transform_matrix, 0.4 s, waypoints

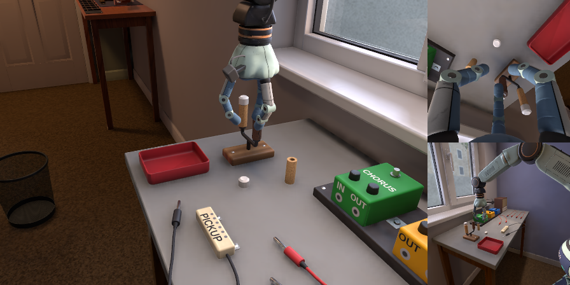R 596 -86 143, -1 0 -100, 0 100 0, 36, tips 0 -27 146, 23 13 146, -22 13 147. Camera 221 -612 436, 43 77 -48, 87 -49 0
matrix: -1.000 0.000 -0.006 0.596 0.000 1.000 -0.004 -0.086 0.006 -0.004 -1.000 0.143; gripper: 0.036; thumb: 0.000 -0.027 0.146; index: 0.023 0.013 0.146; middle: -0.022 0.013 0.147

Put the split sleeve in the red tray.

matrix: -1.000 0.000 -0.008 0.643 0.000 1.000 -0.004 -0.046 0.008 -0.004 -1.000 0.152; gripper: 0.038; index: 0.024 0.014 0.146; middle: -0.023 0.013 0.147
